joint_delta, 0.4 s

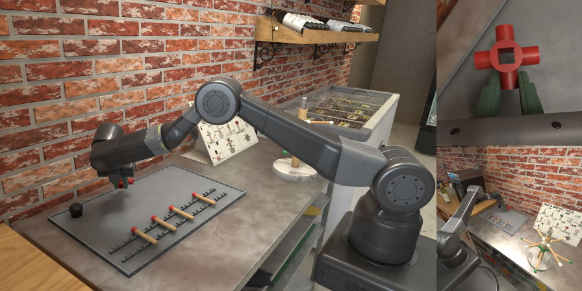R joints -24 77 35 -30 63 87, 821 174 68, 29 -35 -89, -77 -64 0, 20. Torso joints 539. Base. Camera 18 759 577, 54 -76 -35, -81 -59 5

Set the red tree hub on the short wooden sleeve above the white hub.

R523437578509508477480 B500500500
